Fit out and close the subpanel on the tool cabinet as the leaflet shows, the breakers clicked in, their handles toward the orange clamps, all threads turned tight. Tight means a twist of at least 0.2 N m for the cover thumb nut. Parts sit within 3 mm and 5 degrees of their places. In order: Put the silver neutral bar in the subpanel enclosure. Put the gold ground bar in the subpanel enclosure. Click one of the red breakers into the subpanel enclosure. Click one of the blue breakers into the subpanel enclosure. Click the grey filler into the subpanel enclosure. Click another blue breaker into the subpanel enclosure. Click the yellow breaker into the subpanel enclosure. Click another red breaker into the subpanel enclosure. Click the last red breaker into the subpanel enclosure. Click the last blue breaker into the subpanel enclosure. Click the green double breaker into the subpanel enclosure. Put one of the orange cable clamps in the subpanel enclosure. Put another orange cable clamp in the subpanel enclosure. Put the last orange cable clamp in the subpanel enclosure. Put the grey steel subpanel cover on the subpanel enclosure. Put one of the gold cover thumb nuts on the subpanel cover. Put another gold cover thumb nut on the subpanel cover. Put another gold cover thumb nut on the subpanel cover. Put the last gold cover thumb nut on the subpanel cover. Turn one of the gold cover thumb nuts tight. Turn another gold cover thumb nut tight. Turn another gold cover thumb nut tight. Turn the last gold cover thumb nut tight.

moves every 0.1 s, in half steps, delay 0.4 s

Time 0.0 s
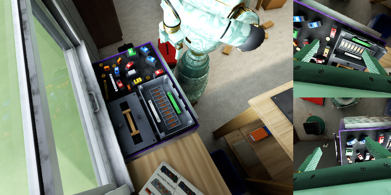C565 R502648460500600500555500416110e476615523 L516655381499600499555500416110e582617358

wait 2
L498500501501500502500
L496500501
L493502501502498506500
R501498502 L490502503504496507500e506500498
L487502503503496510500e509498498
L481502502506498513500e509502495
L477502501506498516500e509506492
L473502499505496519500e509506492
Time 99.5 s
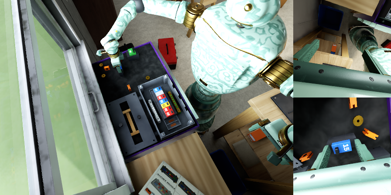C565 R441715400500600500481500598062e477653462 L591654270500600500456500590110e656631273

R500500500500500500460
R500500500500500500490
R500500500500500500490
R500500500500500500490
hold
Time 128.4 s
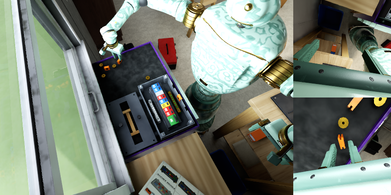C565 R437718420500600500410500545030e483652474 L591654270500600500456500590110e656631273

R501510502
hold
hold
R500498500500502500470
hold
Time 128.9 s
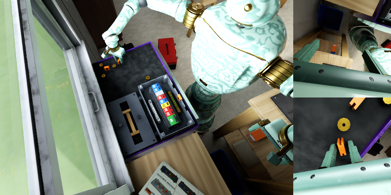C565 R437725420500600500410500545030e482653473 L591654270500600500456500590110e656631273

hold
hold
hold
hold
R511466494498496501500
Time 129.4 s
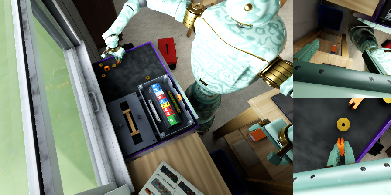C565 R437725420500600500411500545012e482654473 L591654270500600500456500590110e656631273

R523438484498492501500
R552440465497486503500
R578460446496478501500
R590470436496474501500
R593472434493472501500
R594474435492472499500
R594472435492472499500
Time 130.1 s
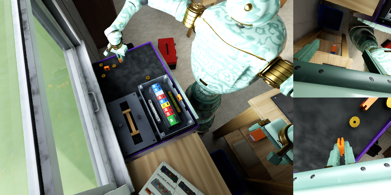C565 R444715414498600498408499538012e484652476 L591654271500600500456500590110e656631273

R594472435494472499500e483482470
R596474434494472499500e479478463
R596474434493472498500e480480451
R596472434493472498500e477482444
R596472434492472496500e479478437
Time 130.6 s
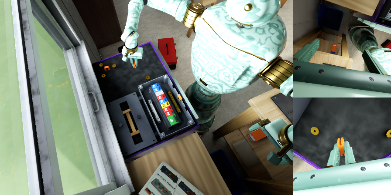C565 R466709399498600492401499516012e483650474 L591654271500600500456500590110e656631273

R597472433492472496500
R596474434492472496500
R596480434493472498500
R591498438492474496500
R585516443492476496500
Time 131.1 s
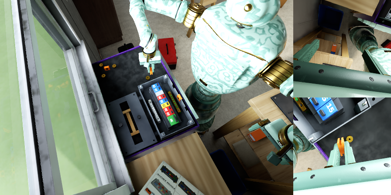C565 R494701380501599486401499488012e477644460 L591654270500600500456500590110e656631273

R573528453495480497500
R556530464495484497500
R532520479
R512506493
hold
